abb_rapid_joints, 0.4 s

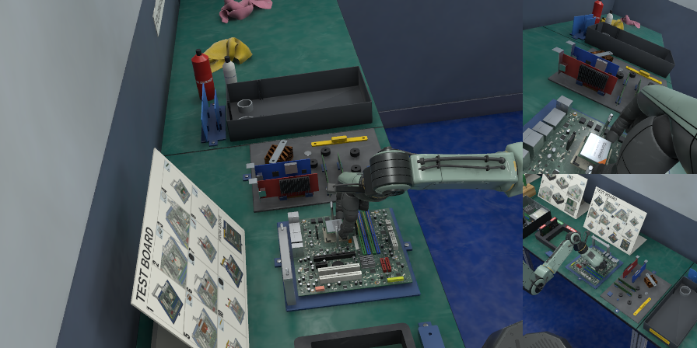R joints -18 9 95 -38 -92 96, 601 37 44, 26 6 -96, 21 -98 -1, 21, tips 20 28 148, 20 82 150, 8 54 76, -14 51 67. Torso joints 709. Base. Camera 490 1070 991, 20 -77 -61, -98 -16 -12
MoveAbsJ [-18.4,8.6,94.7,-38.2,-92.0,96.5], vmax, fine, tool0;
g_MoveTo 20.6;
Set_thumb [19.7,28.1,148.4];
Set_index [20.0,81.6,149.8];
Set_middle [8.3,54.1,76.2];
Set_ring [-13.7,51.2,67.2];
Set_torso [708.6];
Set_base [0.0,0.0,0.0];

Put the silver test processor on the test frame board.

MoveAbsJ [-18.5,8.5,92.8,-38.1,-90.5,97.7], vmax, fine, tool0;
g_MoveTo 5.5;
Set_thumb [21.2,43.3,145.3];
Set_index [22.0,66.7,145.9];
Set_middle [8.3,53.3,76.7];
Set_base [0.1,0.0,0.0];
